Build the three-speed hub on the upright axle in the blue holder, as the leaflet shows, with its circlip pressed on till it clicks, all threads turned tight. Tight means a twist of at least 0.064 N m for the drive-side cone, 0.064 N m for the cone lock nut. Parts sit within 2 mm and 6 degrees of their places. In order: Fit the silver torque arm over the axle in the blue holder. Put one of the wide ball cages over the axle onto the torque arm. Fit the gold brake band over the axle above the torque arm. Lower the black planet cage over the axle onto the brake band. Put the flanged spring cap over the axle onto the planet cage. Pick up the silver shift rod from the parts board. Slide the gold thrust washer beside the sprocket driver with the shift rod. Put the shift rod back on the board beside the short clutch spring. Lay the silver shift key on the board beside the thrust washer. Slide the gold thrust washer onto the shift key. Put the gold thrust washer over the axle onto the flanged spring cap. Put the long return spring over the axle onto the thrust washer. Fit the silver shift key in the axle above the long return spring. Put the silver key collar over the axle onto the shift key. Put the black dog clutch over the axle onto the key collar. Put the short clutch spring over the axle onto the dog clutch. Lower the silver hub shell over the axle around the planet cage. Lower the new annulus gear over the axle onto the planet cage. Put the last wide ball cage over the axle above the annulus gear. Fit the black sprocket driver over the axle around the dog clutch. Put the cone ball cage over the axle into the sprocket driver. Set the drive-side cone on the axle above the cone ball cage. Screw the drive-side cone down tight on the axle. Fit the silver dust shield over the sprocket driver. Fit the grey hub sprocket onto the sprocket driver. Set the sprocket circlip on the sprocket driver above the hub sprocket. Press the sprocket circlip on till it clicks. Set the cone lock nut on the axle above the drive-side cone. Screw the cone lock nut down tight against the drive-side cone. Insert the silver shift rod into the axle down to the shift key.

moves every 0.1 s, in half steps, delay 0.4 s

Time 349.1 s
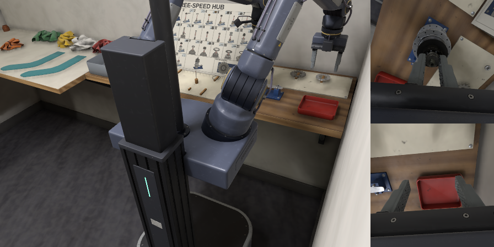C536 R621634507500600500586500448072e571536461 L562627528500600500521500598020e494540500

L498498501500616500500
L498498501500616500500
L498498501500618500500
L500500500500618500500
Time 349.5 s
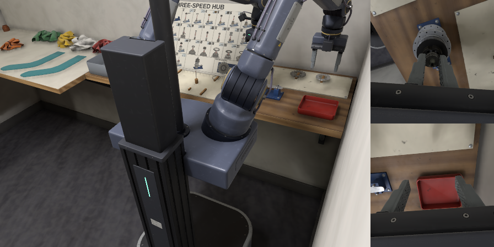C536 R621634507500600500586500448072e571536461 L562627528500600500586500550020e492539508

L501500502500618500500
L501500502500616500500
L501500502500618500500
L501500502502618499500
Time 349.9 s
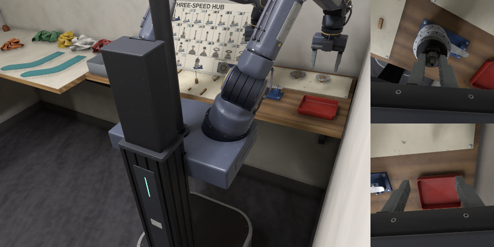C536 R621634507500600500586500448072e571536461 L562627528500600500596500472020e490540515

L502500499502616499500
L502500499499616498500
L502500499499618498500
L502500499499618498500
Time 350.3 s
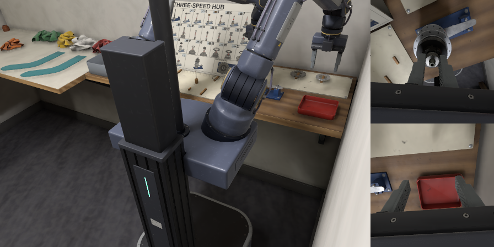C536 R621634507500600500586500448072e571536461 L562627528500600500543500410020e488542522

L502500499500616500500
L502500499500616500500
L501500497499616498500
L501500497499618498500
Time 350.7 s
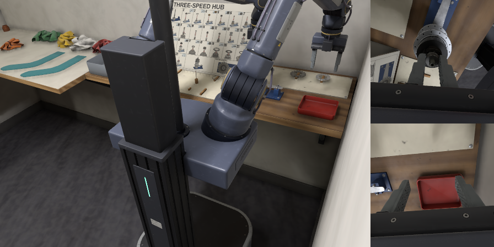C536 R621634508500600500586500448072e571536461 L562627528500600500463500407020e487544528

L501500497499620498500
L501500497500616500500
L499500498500618500500
L499500498500616500500
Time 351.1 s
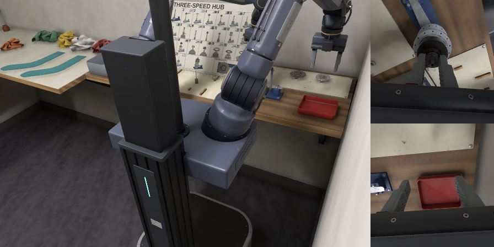C536 R621634507500600500586500448072e571536461 L562627529500600500407500463020e487547534

L499500498500616500500
L499500498500616500500
L499500498500610500500
L499500498500588500500
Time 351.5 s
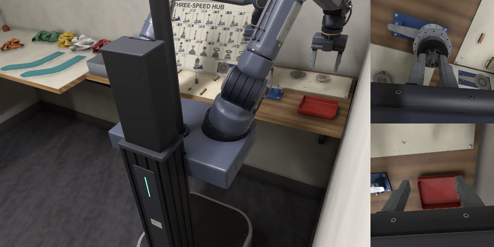C536 R621634507500600500586500448072e571536461 L562627529500600501415500553020e486552541

L497500499500560500500
L497500499500532500500
hold
L497500499500502500500
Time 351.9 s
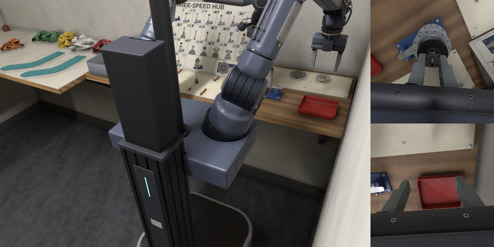C536 R621634507500600500586500448072e571536461 L562627528500600501469500595020e486555544

hold
hold
L497500499500500500510
L497500499500500500508
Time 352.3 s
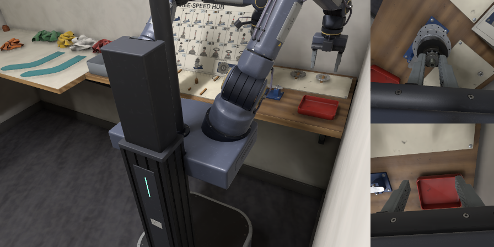C536 R621634507500600500586500448072e571536461 L562627528500600500497500600020e486557545

hold
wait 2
L497498499
L497498499500496500500
L497498499500480500500
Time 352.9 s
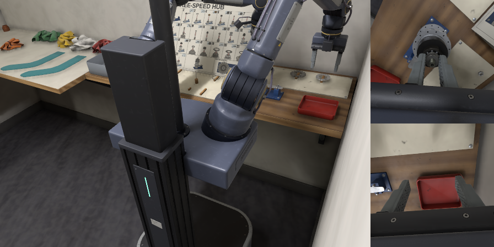C536 R621634507500600500586500448072e571536461 L562628528500600500498500600027e486557545

L497498499500460500500
L497498499499430498500
L497498499500404500500
L497498499500388500500e502484481
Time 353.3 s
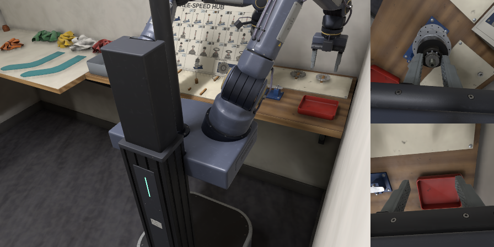C536 R621634507500600500586500448072e571536461 L562628528500600500495500600028e486557545

L497498499500384500500
L497498499500382500500
L497498499500384500500
L497498499502384499500
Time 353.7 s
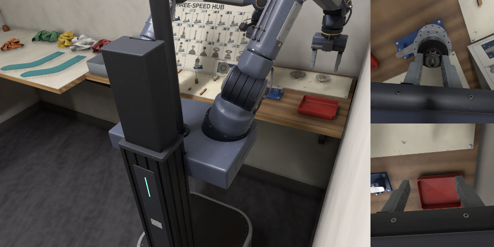C536 R621634507500600500586500448072e571536461 L562628528500600500445500583028e486554543

L497498499502384499500
L497498499499384498500
L497498499499384498500
L497498499500384500500
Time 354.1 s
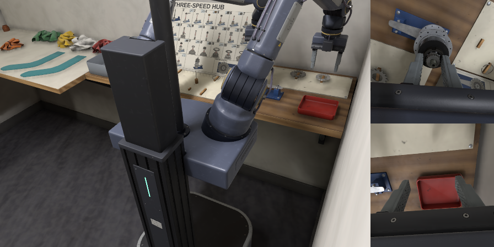C536 R621634507500600500586500448072e571536461 L562628528500600500401500516028e487550538

L497498499500382500500
L497498499500384500500
L496498500500384500500
L497498499500384500500
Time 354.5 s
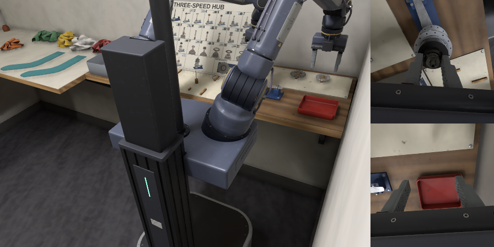C536 R621634507500600500586500448072e571536461 L562628528500600500422500438028e487546532

L497498499500382500500
L497500499500382500500
L497500499500382500500
L497498499500384500500
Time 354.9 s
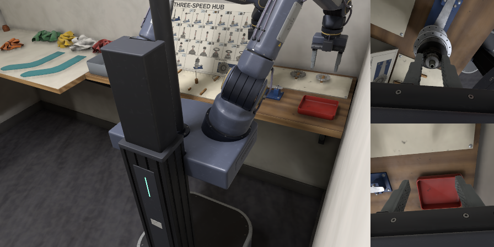C536 R621634507500600500586500448072e571536461 L562627528500600500492500400028e488543526

L497498499500384500500
L497498499502384499500
L497500499502384499500
L497500499500384500500
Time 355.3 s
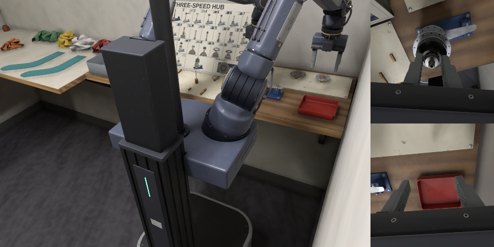C536 R621634507500600500586500448072e571536461 L562628528500600500568500427028e489541519

L496500500499384498500
L496498500499384498500
L497498499500382500500
L497498499500382500500
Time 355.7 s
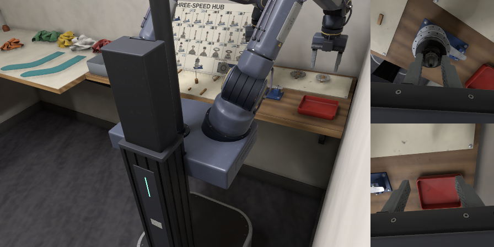C536 R621634507500600500586500448072e571536461 L562628528500600500599500511028e492540510

L497498499502386499500
L497498499502384499500
L497498499500392500500
L497498499500414500500
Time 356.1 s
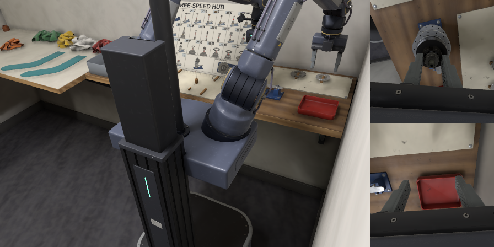C536 R621634507500600500586500448072e571536461 L562628528500600500568500574028e493540505

L497500499500440500472
L497498499500468500500
hold
hold
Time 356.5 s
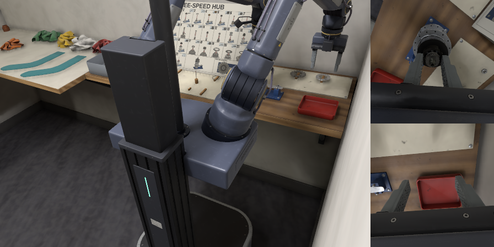C536 R621634507500600500586500448072e571536461 L562627528500600500495500600028e495540497

L497500499
hold
L497500499500504500500
L497500499500518500500
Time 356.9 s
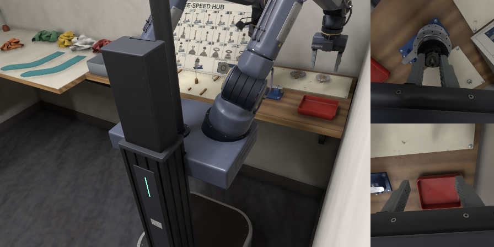C536 R621634507500600500586500448072e571536461 L562627529500600500475500597020e497541495

L497500499500540500500
L497500499500572500500
L497500499500598500500
L497500499500610500500
L497500499500616500500
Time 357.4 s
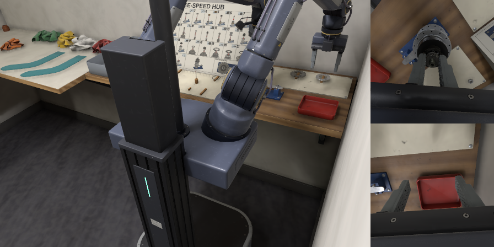C536 R621634507500600500586500448072e571536461 L562627528500600500480500598020e496541495

L497500499500618500500
L498500501500616500500
L498500501500618500500
L498500501500618500500
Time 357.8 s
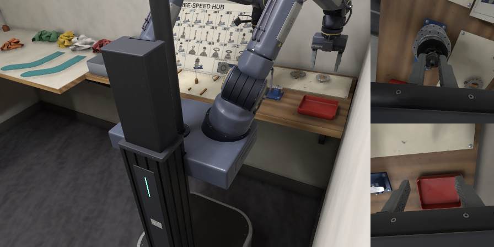C536 R621634507500600500586500448072e571536461 L562627528500600500540500592020e494540501

L498500501500618500500
L498500501500616500500
L500500500498616501500
L500500500498618501500
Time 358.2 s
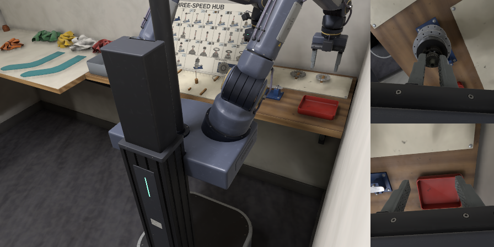C536 R621634507500600500586500448072e571536461 L562627528500600501595500533020e492539508

L500500500500618500500
L501500502502618499500
L500500500500618500500
L500500500500618500500
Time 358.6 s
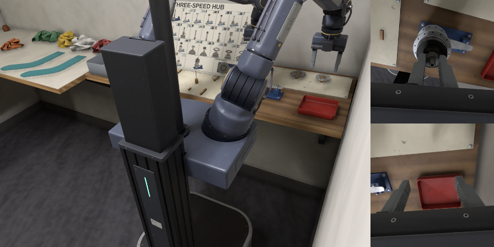C536 R621634507500600500586500448072e571536461 L562627528500600500588500453020e490540515

L502500499499616498500
L502500499499618498500
L502500499499618498500
L502500499500618500500
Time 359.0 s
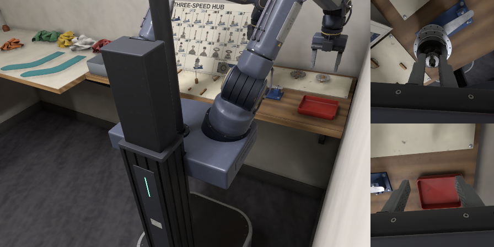C536 R621634507500600500586500448072e571536461 L562628528499600500524500403020e488542522

L502500499500616500500
L501500497499618498500
L501500497499618498500
L501500497500616500500
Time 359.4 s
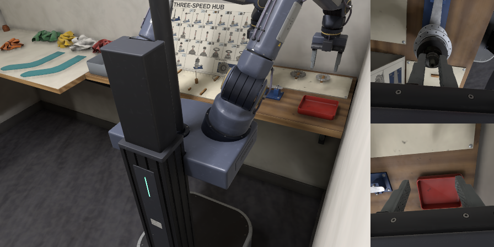C536 R621634507500600500586500448072e571536461 L562628529500600500445500416020e487545529

L501500497500616500500
L499500498498618501500
L499500498498618501500
L499500498500616500500
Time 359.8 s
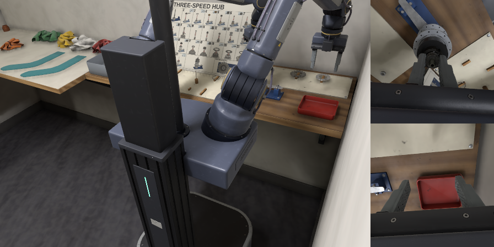C536 R621634508500600500586500448072e571536461 L562628529500600501401500484020e486548535

L499500498500616500500
L498500496500614500500
L497500499500590500500
L497500499500564500500
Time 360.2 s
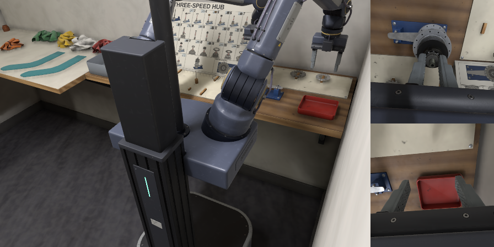C536 R621634507500600500586500448072e571536461 L562628529500600500421500561020e486552540

L497500499500534500500
hold
hold
hold
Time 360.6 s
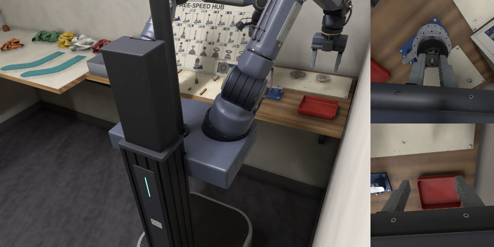C536 R621634507500600500586500448072e571536461 L562628528500600500487500599020e486556545

R501502506 L496500500500502500510
R505506513
R511514526
R517522538 L496498500500500500500
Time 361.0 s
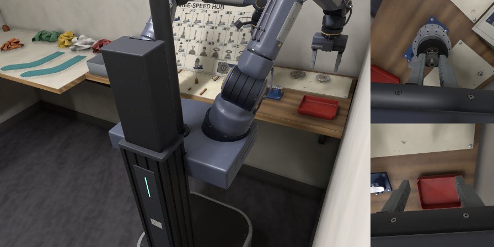C536 R621634507500600500586500448072e571536461 L562628528500600500497500600020e487557545

R525532553 L497490499
R530538563 L496482500500496500521
R534542570 L488478504500488500500
R534542570 L479476506500478500500
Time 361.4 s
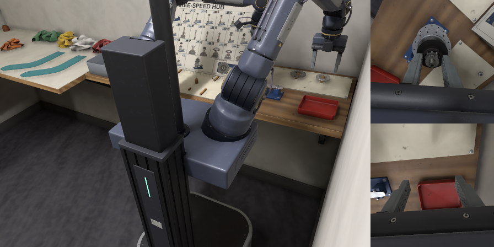C536 R624637513499600500586500448072e573539466 L562628529500600500497500600030e486557545

R533540569 L468478512500464500500
R532540567 L457482517500452500500
R527534558 L448494522500440500500
R522528547 L440502524499430498500
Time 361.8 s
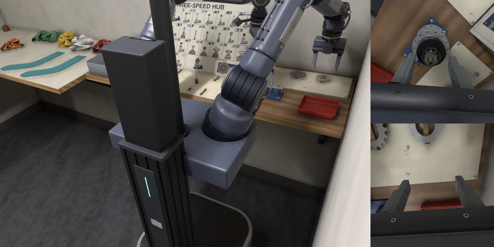C536 R630644524499600500586500448072e578547476 L561625529500600500491500600051e485555545

R515516533 L437508526500426500500
R510510520 L437510526500426500500
R505504509 L437512526500426500500
L437510526500426500500
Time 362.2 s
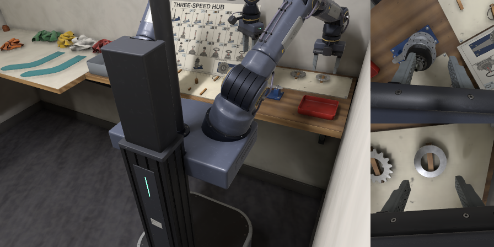C536 R636652537499600500586500448072e584561487 L552622533500600500456500590051e477550544

L435510526500424500500
L438510525500426500500
L438510527500426500500
L438510527500426500500
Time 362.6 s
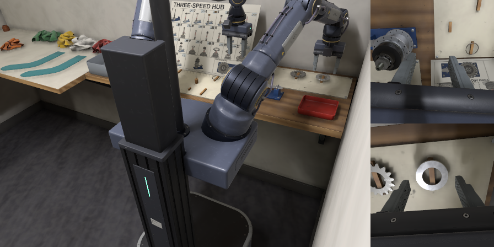C536 R638655541499600500586500448072e586567491 L540625538500600500417500555051e466544543

L436510528500424500500
L437512526500426500500
L438512525500426500500
L438510525500426500500
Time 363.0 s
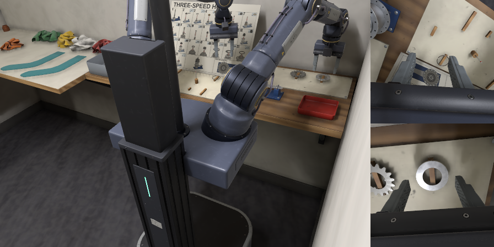C536 R638655541500600500586500448072e586567491 L527627544500600500400500506051e456539539

L438510527500424500500
L438510525500426500500
L437510526500426500500
L437510526500426500500
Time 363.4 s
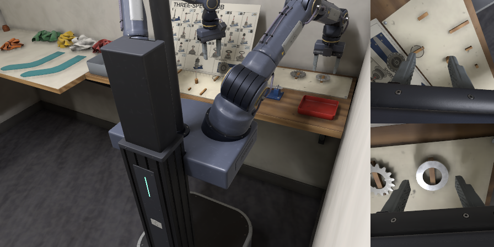C536 R638655541500600500586500448072e586567491 L513630550500600500415500448051e445535533

L439510526500428500500
L441510525500430500500
L450508521500440500500
L460508514500452500500
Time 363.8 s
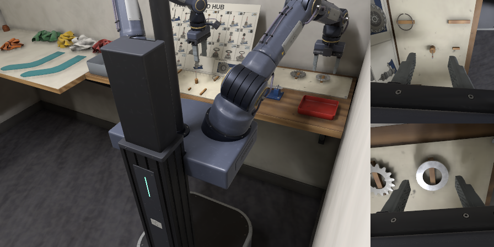C536 R638655541500600500586500448072e586567491 L502632555501600500447501415051e440533530

L471506510500466500500
L482502505500480500500
L490500503500490500500
hold
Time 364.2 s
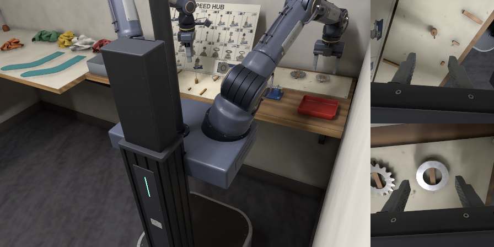C536 R638655541500600500586500448072e586567491 L491634560501600500494500400051e435532526

hold
hold
hold
hold
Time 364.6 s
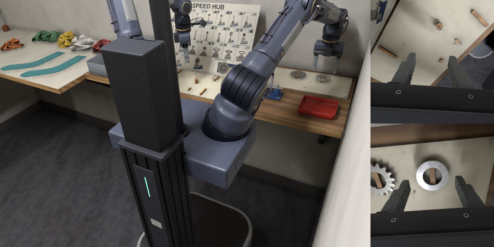C536 R638655541500600500586500448072e586567491 L488635561501600500504500400051e434531525

R499498498 L501500497
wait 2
L499498498
R499498498
hold
R499504498
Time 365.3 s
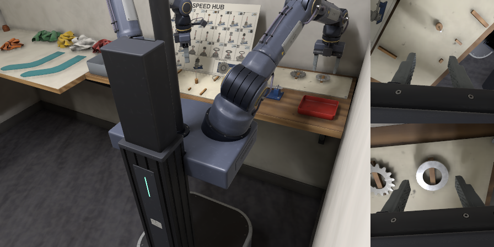C536 R638655541500600500586500448072e586567491 L489635561501600500503500400051e434531525

R499512498
R498524496
R496528497
R496526497
R499520498
R499512498
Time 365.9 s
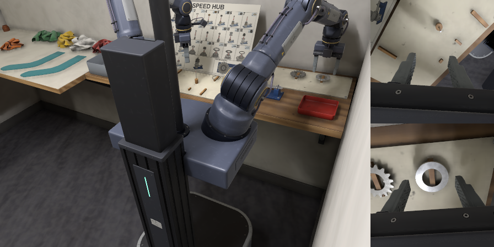C536 R638657541500600500586500448072e586568491 L489635561501600500503500400051e434531525

R499506498
hold
R499500498
R499498498500500500460
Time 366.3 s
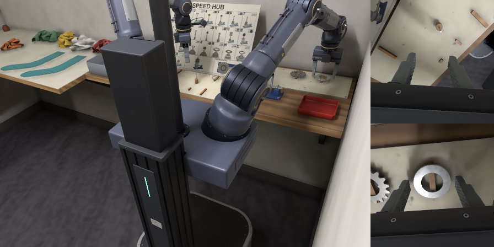C536 R638662541500600500586500448072e587570492 L489635561501600500503500400051e434531525

R499498498500500500460
R499498498500500500460
hold
R499498498500500500460
R499498498500500500490
R499498498500500500490
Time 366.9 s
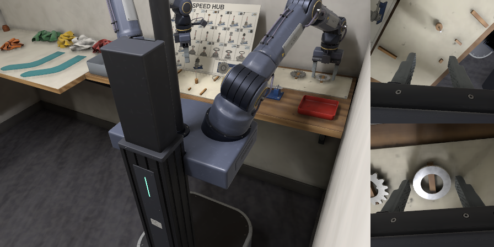C536 R638662541500600500586500448071e587570492 L489635561501600500503500400051e434531525

R497492499500500500490
R497486499
R497468499
R495454498
R482440496
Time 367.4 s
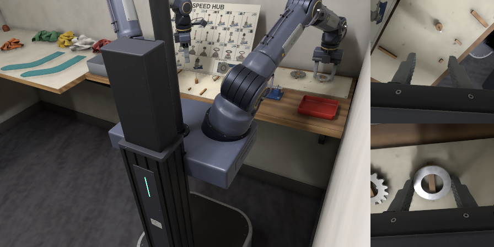C536 R638662541499600500586500448059e587570492 L489635561501600500503500400051e434531525

R466434495
R445432494
R428438492
R412444491500500500500
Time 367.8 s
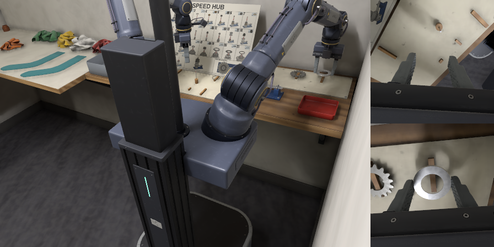C536 R638656541499600500586500448059e586567491 L489635561501600500503500400051e434531525

R401450490
R393456489
R395458488
R398458489
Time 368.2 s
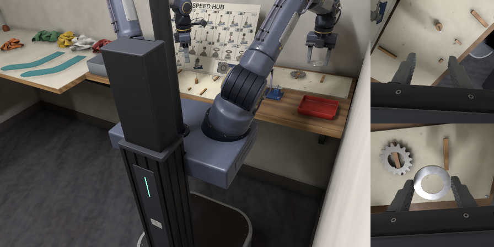C536 R626643540500600500586500448059e579555487 L489635561501600500503500400051e434531525

R396456490
R393456489e449460466
R395456488
R398458489
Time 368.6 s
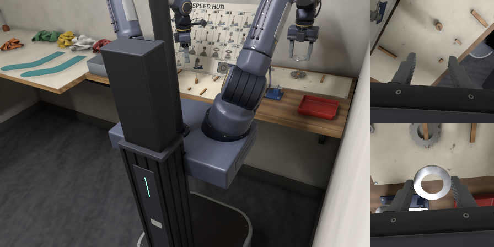C536 R605634538500600500586500448059e568542479 L489635561501600500503500400051e434531525

R404460488
R414464490
R431470492
R452480493
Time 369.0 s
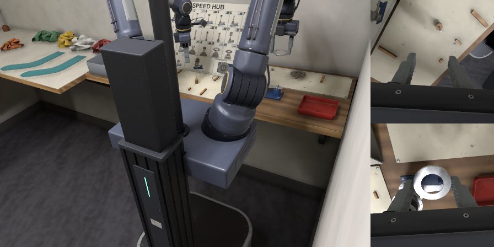C536 R584625536500600500586500448059e557534471 L489635561501600500503500400051e434531525

R470486495
R487494496
R495498498
hold
